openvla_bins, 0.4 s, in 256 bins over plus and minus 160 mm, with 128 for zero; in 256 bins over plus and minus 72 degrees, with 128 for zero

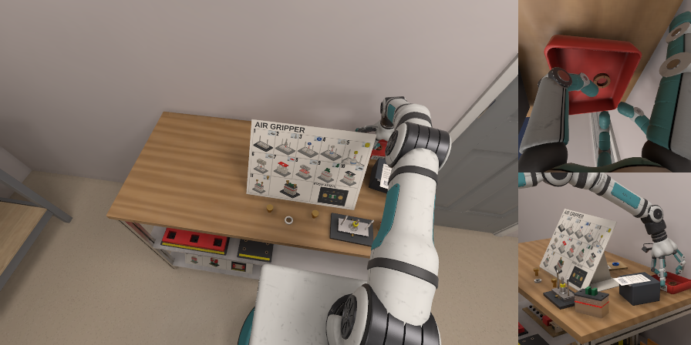R 542 -136 1086, 29 37 88, 77 -64 1, 40, tips 0 -28 133, 111 -36 130, 17 23 133, -16 22 133, -107 -35 134. Base. Camera 867, 0 -57 -82

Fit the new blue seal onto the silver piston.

89 107 105 121 116 115 64 128 128 128 128 128 128 127 127 127 128 128 128 128 128 128 128 128 128
